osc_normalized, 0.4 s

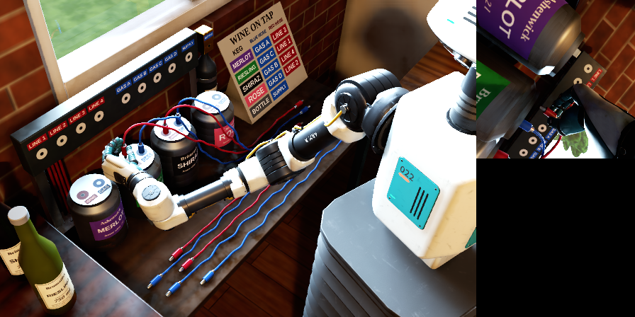R 349 -644 244, -52 -85 -5, 85 -52 -3, 9, tips 16 35 125, 21 60 127, 4 58 126, -13 50 122, -27 53 109. Base. Camera 608 303 1187, -38 -58 -72, -85 53 1

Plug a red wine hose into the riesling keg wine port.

[-0.004, -0.002, -0.009, -0.016, 0.009, 0.152, 1.00, 0.001, -0.005, 0.003, 0.000, 0.000, 0.000, -0.004, 0.006, 0.002, 0.000, 0.000, 0.000, 0.000, 0.000, 0.000, 0.000, 0.000, 0.000]
